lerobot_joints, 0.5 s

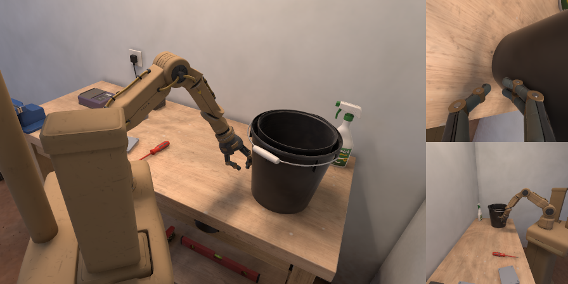R joints 67 48 99 -71 26 94, 148 -414 106, -17 -48 -86, -30 -81 51, 17, tips 0 -17 122, 10 15 123, -10 14 123. Torso joints 568. Camera -542 -59 703, 79 -28 -55, -29 -95 6
{"j1.pos": 67.3, "j2.pos": 47.7, "j3.pos": 98.6, "j4.pos": -70.7, "j5.pos": 26.0, "j6.pos": 94.2, "grip.pos": 16, "thumb_x.pos": 0.0, "thumb_y.pos": -16.7, "thumb_z.pos": 122.2, "index_x.pos": 9.7, "index_y.pos": 14.9, "index_z.pos": 123.1, "middle_x.pos": -9.7, "middle_y.pos": 14.3, "middle_z.pos": 122.9, "t1.pos": 567.6}

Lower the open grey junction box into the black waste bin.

{"j1.pos": 72.5, "j2.pos": 56.7, "j3.pos": 81.4, "j4.pos": -67.8, "j5.pos": 27.9, "j6.pos": 83.5, "grip.pos": 18, "thumb_x.pos": 0.0, "thumb_y.pos": -16.2, "thumb_z.pos": 122.1, "index_x.pos": 9.7, "index_y.pos": 14.9, "index_z.pos": 122.8, "middle_x.pos": -9.7, "middle_y.pos": 18.1, "middle_z.pos": 123.8, "t1.pos": 567.6}
